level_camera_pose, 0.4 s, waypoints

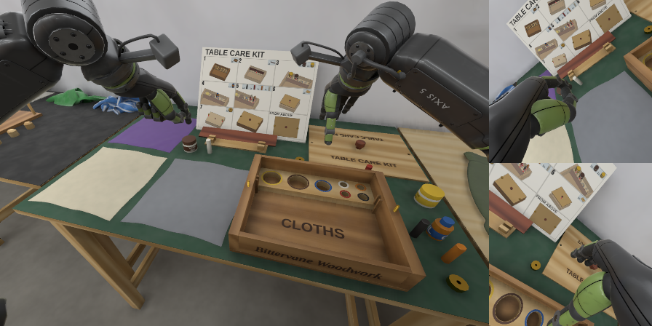R 194 242 440, 0 100 0, 22 0 97, 96, tips 15 -12 123, 21 106 124, 4 106 125, -13 107 122, -28 104 102. L -154 220 369, 0 100 0, -22 0 -97, 0, tips 33 -81 93, 29 -110 121, 6 -40 65, -10 -37 60, -22 -36 57. Base. Camera 415, 0 63 78, 100 0 0
R549560360500600500522500597096t500500500i500500500m500500500r500500500l500500500 L462555342500600500478500403000t500500500i500500500m500500500r500500500l500500500 B500500500

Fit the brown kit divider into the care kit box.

R549561360500600500522500597076t561561485i504528483m500527493r498515494l497504497 Lt500503502m500500499r500499499l500499498 B499500500
